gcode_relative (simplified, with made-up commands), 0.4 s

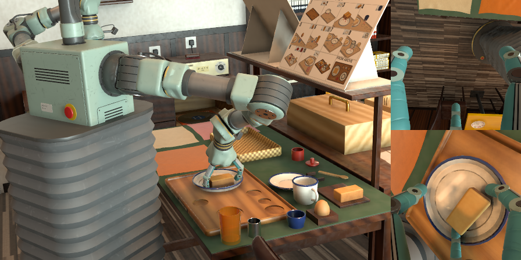R 329 -257 47, 33 40 -85, -43 -74 -51, 103, tips 0 -60 147, 52 30 147, -51 30 147. L 392 344 360, 0 0 -100, 0 -100 0, 142, tips 0 82 147, 71 -41 147, -71 -41 147. Base. Camera -961 -1205 702, 75 60 -30, 61 -79 -6

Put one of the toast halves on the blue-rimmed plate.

T1 G91 G1 X0.9 Y-1.2 Z17.3 A0.0 B0.0 C0.0 S107.2
T1 M100 (thumb) 0.0 -2.6 0.1
T1 M100 (middle) -3.2 1.4 0.0
